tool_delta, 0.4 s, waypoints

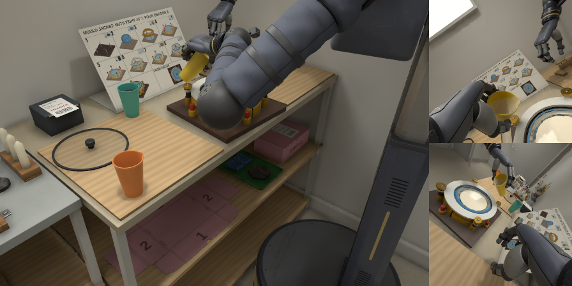R 27 423 1338, 0 100 0, -61 0 -79, 40, tips 14 19 124, 24 74 125, 6 75 125, -10 40 66, -21 39 60. L -49 403 1049, -28 86 43, 62 50 -60, 47, tips 16 -18 124, 21 -80 125, 3 -79 125, -13 -75 121, -27 -76 109. Base. Camera 1396, 0 56 83, 100 1 0

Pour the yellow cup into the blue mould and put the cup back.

R500500500500500500501t500500500i500500500m500500500r500500500l500500500 L463502510509503467485t499489498i500505500m500505499r500501500l500500500 B500500500
